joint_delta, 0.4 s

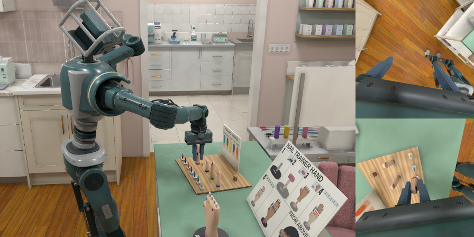R joints 92 79 -107 115 -96 76 -39, 374 -372 133, 1 1 -100, -97 25 -1, 19. L joints 113 -9 79 107 64 97 79, 294 494 377, 0 0 -100, 0 -100 0, 110. Torso joints 494. Base. Camera -385 -1530 801, 46 82 -33, 87 -49 1

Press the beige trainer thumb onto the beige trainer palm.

R514653540478524551327482 L498499502503502498499500 T502 B500500500
